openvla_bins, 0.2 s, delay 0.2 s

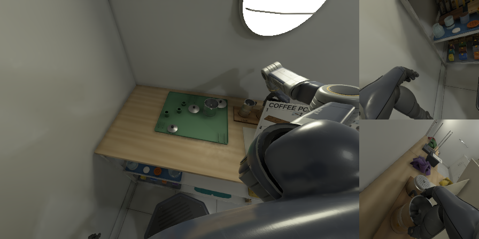R 532 -79 740, 0 60 80, 96 22 -17, 62, tips 15 7 124, 23 85 125, 6 84 125, -10 43 56, -22 42 51. L -376 616 606, 0 60 80, 50 69 -52, 96, tips 15 12 123, 21 -106 124, 4 -106 125, -13 -107 122, -28 -104 102. Base. Camera 1456, 0 -60 -80

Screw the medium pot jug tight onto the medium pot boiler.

128 125 125 128 130 129 125 128 128 128 128 128 128 128 128 128 128 128 128 128 128 128 128 128 128 128 128 128 255 128 128 128 128 128 128 128 128 128 128 128 128 128 128 128 128 128 128
